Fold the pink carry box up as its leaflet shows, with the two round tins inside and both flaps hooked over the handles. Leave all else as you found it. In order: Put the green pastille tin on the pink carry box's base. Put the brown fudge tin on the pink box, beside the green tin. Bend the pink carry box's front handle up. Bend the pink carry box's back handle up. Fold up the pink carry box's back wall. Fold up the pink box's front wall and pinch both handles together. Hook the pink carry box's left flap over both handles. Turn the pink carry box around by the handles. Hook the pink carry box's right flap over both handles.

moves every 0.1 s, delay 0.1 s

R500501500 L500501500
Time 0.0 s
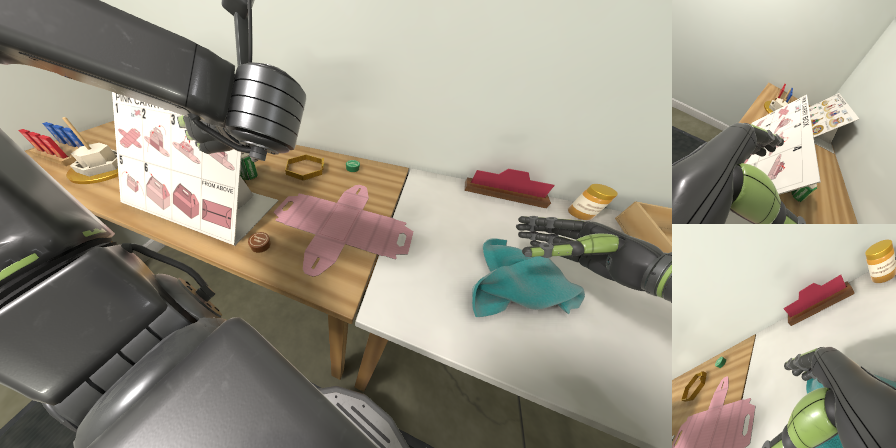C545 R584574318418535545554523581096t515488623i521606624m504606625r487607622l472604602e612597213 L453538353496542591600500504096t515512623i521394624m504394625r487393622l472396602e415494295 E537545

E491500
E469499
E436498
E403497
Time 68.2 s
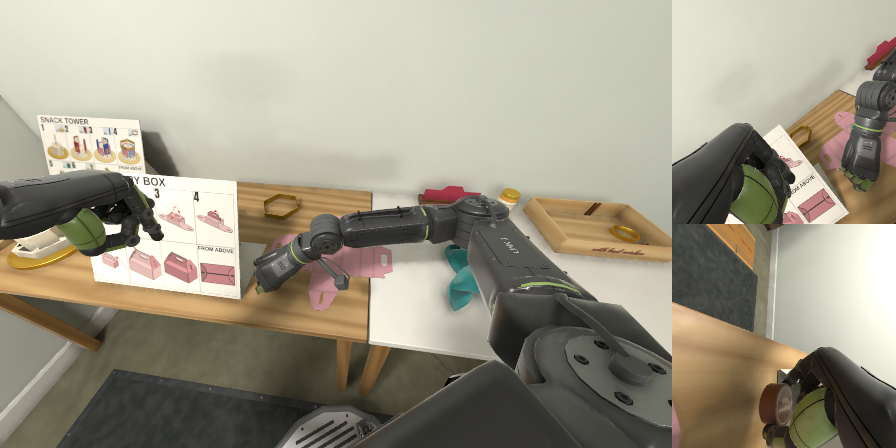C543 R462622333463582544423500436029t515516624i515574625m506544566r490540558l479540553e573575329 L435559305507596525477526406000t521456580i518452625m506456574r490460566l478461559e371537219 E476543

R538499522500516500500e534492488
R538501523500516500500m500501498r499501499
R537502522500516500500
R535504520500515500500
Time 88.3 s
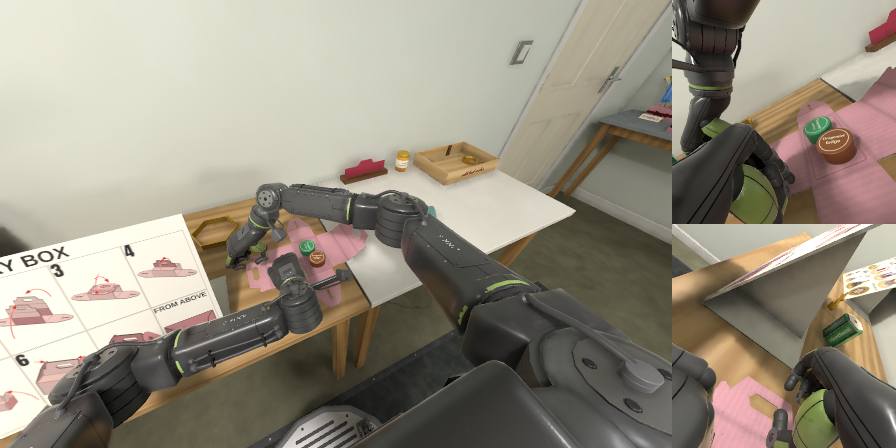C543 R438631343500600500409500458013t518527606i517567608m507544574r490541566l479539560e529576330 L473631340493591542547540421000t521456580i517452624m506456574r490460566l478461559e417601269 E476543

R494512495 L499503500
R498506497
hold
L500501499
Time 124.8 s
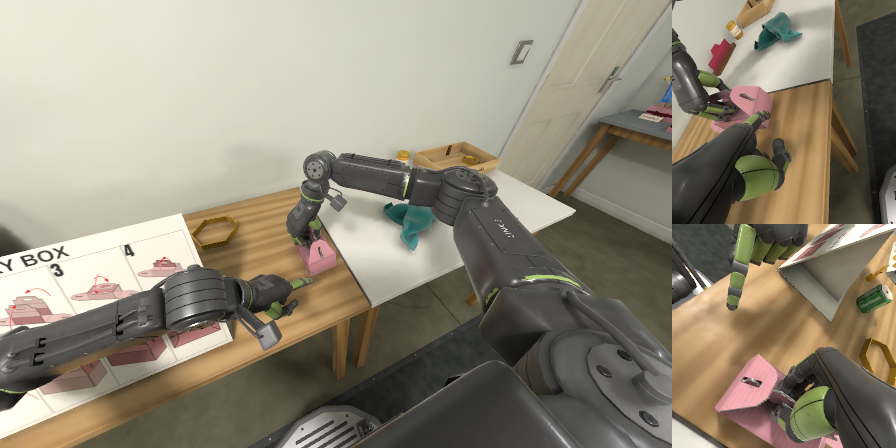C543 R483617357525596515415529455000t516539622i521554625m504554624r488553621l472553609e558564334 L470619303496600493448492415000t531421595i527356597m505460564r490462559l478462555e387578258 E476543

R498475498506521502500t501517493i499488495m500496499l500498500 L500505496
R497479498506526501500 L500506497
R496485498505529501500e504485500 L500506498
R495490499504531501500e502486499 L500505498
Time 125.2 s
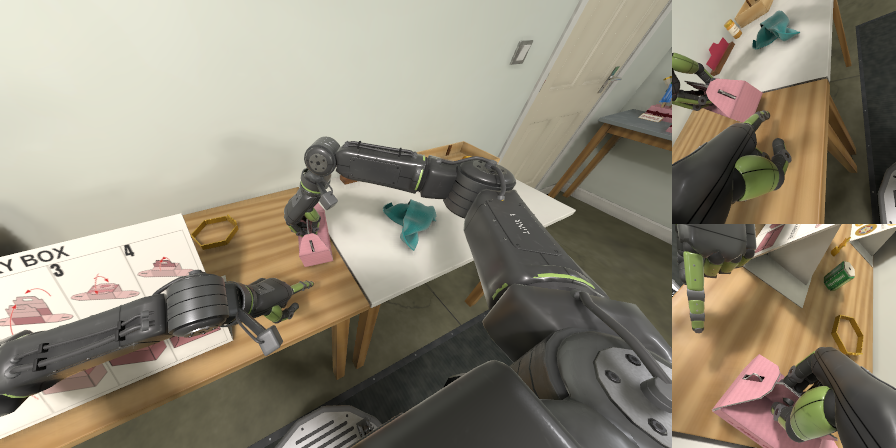C543 R481607357528595514405529492000t517540622i521555625m504554625r488553621l472551609e562558334 L470622302496600493448492415000t531421595i527356597m505460564r490462559l478462555e387580258 E476543

R496494500503532500500 L500505498500501500500
R497497500502532500500 L500505497
R497498500501531500500 L500505498
R497499501501531500500 L500505498
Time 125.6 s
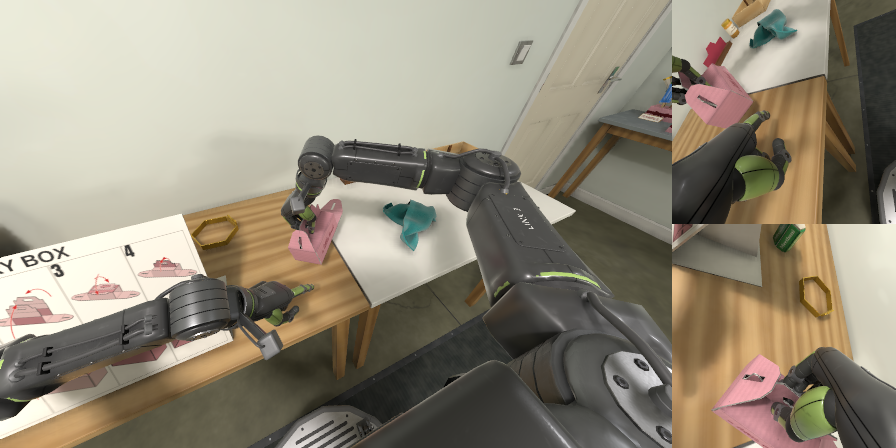C543 R481605357532595504410529532000t517540622i521555625m504554625r488553621l472551609e562555334 L470623302496600493447492415000t531421595i527356597m505460564r490462559l478462555e387580257 E476543

R496500501500531500500 L501505497
R497500501500532500500e485493502 L500505497
R498500502500532500500 L500505498
R498500502500531500500 L500505498
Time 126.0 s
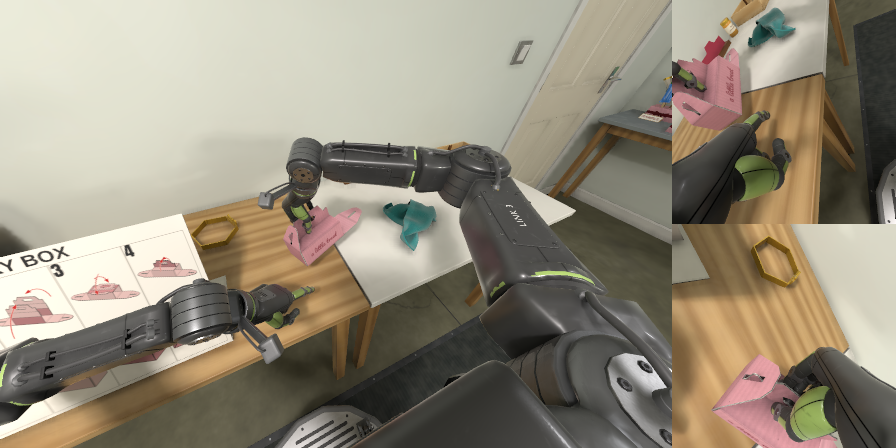C543 R479605357529595487438529573000t517540622i521555625m504554625r488553621l472551609e556553335 L470625301496600493447492415000t531421595i527356597m505460564r490462559l478462555e387582256 E476543

R498500503500531499500 L500505498
R499500503500532499500 L500505497
R499500503501532500500e484497501 L500505497500501500500
R500501502501531500500 L501505498
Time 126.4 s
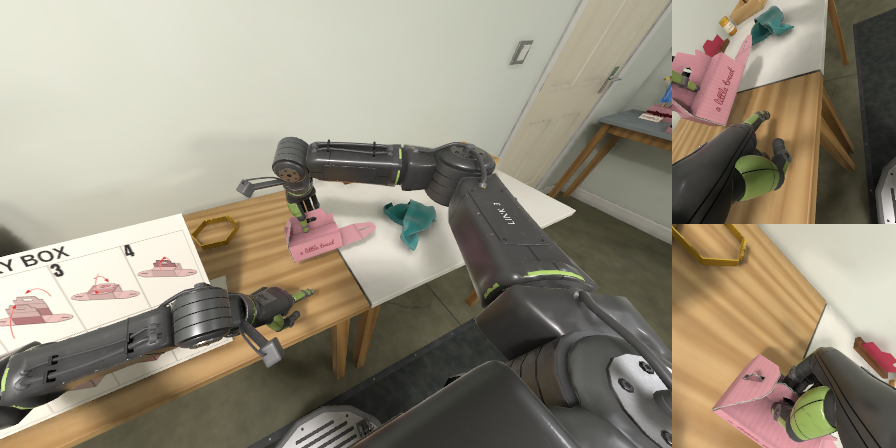C543 R478605359521595475479529593000t517540622i521555625m504554625r488553621l472551609e550553335 L471628300496600493447491416000t531421595i527356597m505460564r490462559l478462555e387583255 E476543

R500501502500531500500 L501505498
R501502503500531500500t501516494i499487495m500495498e484499500 L500506497
R502499503500531500500 L500504498
R502499502500531500500 L500505498
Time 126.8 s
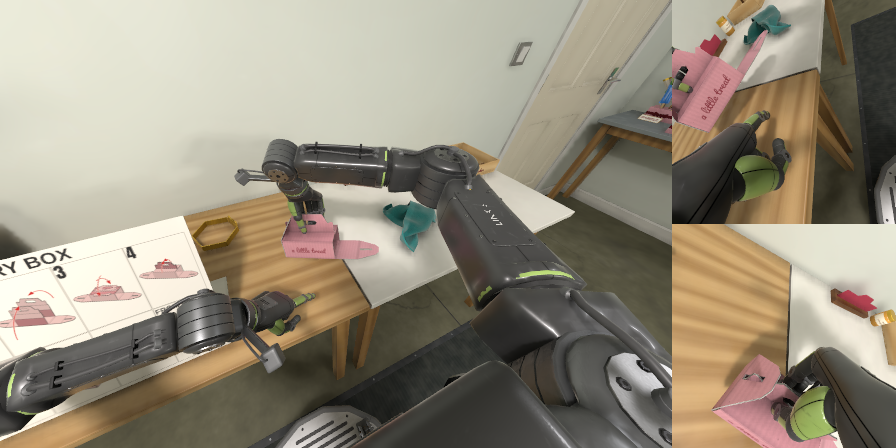C543 R478606360509595469517529594000t516540622i521554625m504554625r488553621l472551609e546554335 L471630300496600493447492416000t531421595i527356597m505460564r490462559l478462555e387584255 E476543

R502500502500531500500e487498499 L501505498
R502501502500531500500e486492499 L500505498
R503500502500532500500e489486498 L500505497
R503499502501531500500e488484498 L500505497
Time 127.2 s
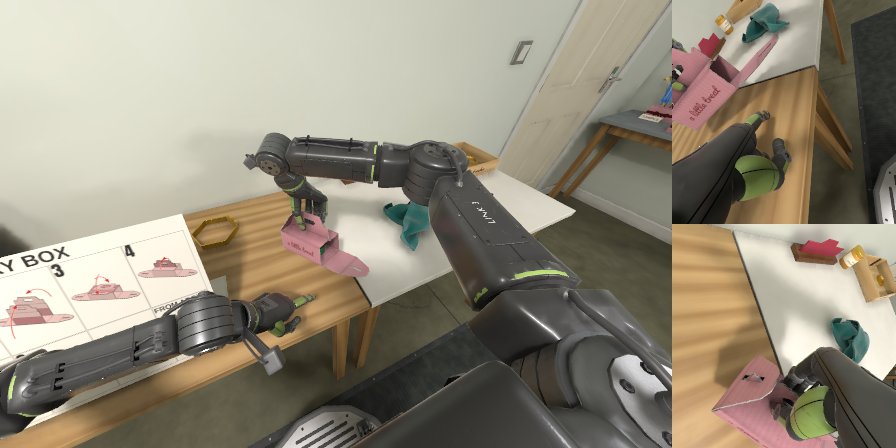C543 R478605361494595468558529576000t516540623i521554625m504554625r488553621l472551609e541552335 L471631299496600493447492416000t531421595i527356597m505460564r490462559l478462555e387585254 E476543

R504500501500530499500e490486497 L501505497500501500500
R503500501500526500500e492491498 L501504498
R503500501500521500500
R502500500500512500500 L500502499
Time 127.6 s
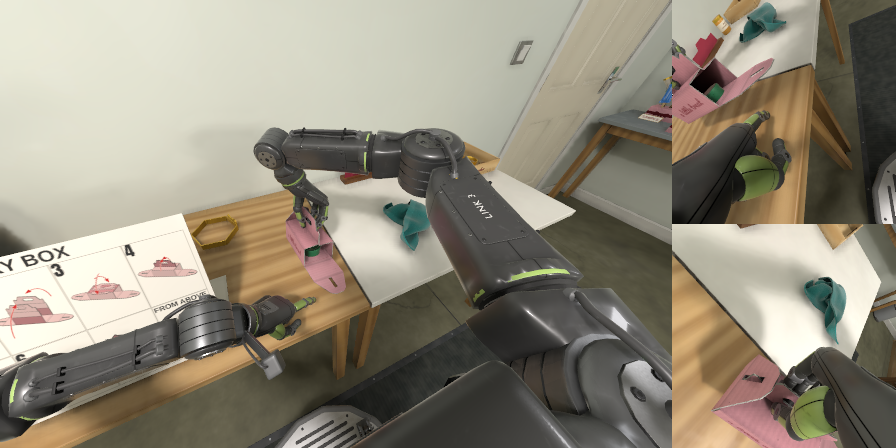C543 R479605362481595474585529543000t516540623i521554625m504554625r488553621l472551609e537547334 L471632299496600493446492416000t531421595i527356597m505460564r490462559l478462555e387586254 E476543

hold
hold
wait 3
R502501499t500517493i499486494r500500501
hold
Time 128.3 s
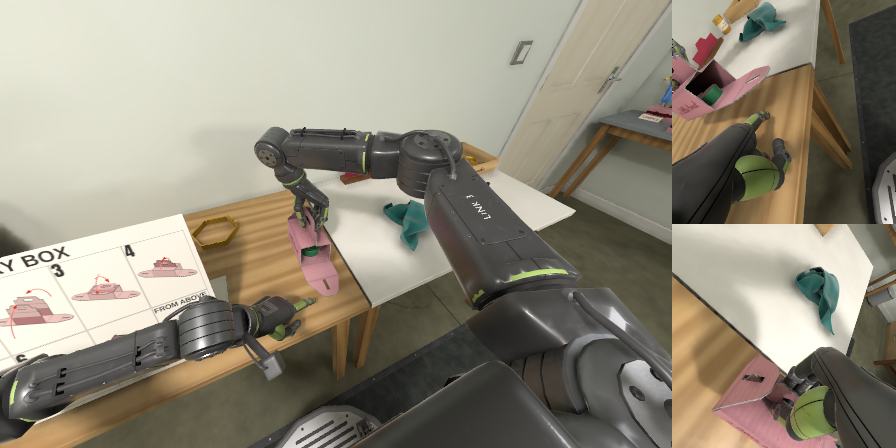C543 R479605362480595474587529541000t516540623i521554625m504554625r488553621l472551609e537547334 L471632299496600493446492416000t531421595i527356597m505460564r490462559l478462555e387586253 E476543

hold
Rr500498499
hold
L502501500
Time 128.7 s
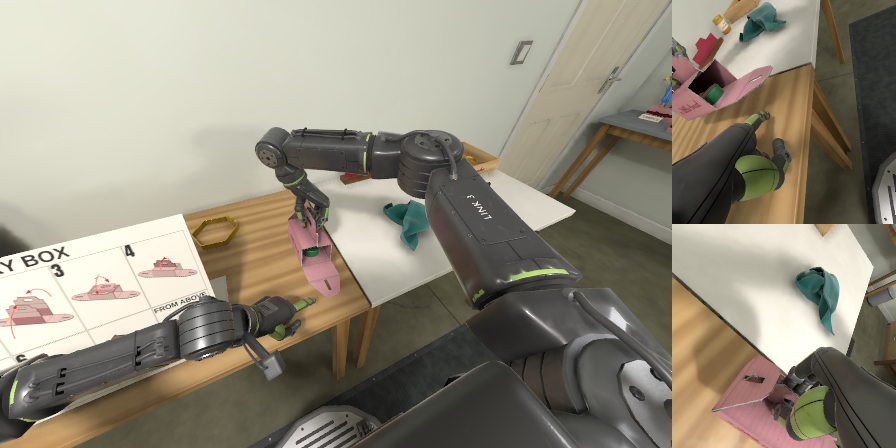C543 R480605362480595474587529541000t516540623i521554625m504554625r488553622l472551609e537547334 L471632299496600493446492416000t531421595i527356597m505460564r490462559l478462555e387586253 E476543

R500501499 L508501504
R500503499502500501500 L515501508
R501509498504500502500 L520499509
R502515498506500503500 L520497509
